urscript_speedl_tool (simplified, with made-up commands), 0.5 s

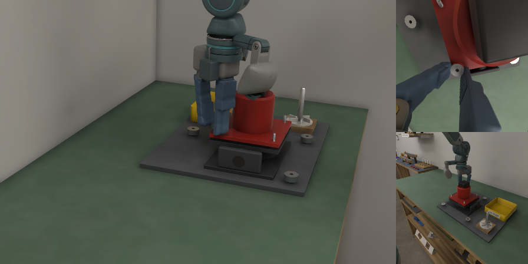R 56 398 1065, 0 100 -1, 67 0 -75, 24. Camera 488, 1 36 93, 100 -4 0

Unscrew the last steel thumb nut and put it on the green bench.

speedl(in_tool([0.013, 0.011, -0.001, -0.01, 0.00, -0.79]), a=5)
rq_move(146)
